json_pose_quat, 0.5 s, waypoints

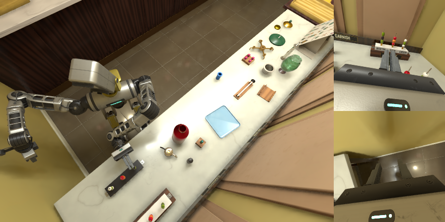R 236 -529 970, 13 -39 -91, -95 -31 0, 45. L 514 -39 985, 98 18 -1, 18 -98 1, 5. Base. Camera 618 96 1905, -33 18 -92, 41 91 4
{"right": {"position": [0.236, -0.529, 0.970], "rotation": [0.122, 0.791, -0.575, 0.169], "gripper": 0.045}, "left": {"position": [0.514, -0.039, 0.985], "rotation": [0.059, -0.706, -0.067, -0.702], "gripper": 0.005}, "base": [0.000, 0.000, 0.000]}

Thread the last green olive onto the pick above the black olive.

{"left": {"position": [0.514, -0.038, 0.948], "rotation": [0.063, -0.711, -0.066, -0.698], "gripper": 0.007}}
